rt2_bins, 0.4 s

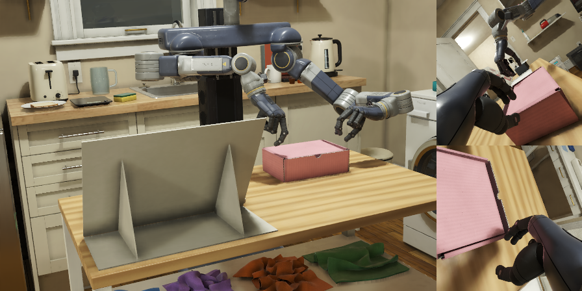R 543 -126 128, -7 -19 -98, 78 60 -17, 47, tips 15 16 124, 24 77 125, 6 78 126, -10 40 66, -21 39 60. L 545 148 107, 0 -65 -76, 1 76 -65, 23, tips 15 -28 125, 24 -65 125, 6 -66 125, -10 -40 66, -22 -39 59. Base. Camera 1950 -869 494, -90 37 -23, 39 92 -5

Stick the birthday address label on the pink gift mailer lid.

0 118 81 126 100 148 173 130 128 128 128 128 128 128 128 128 128 128 128 128 128 128 128 124 127 133 137 128 126 194 128 128 128 128 128 128 128 128 128 128 128 128 128 128 128 128 128 128
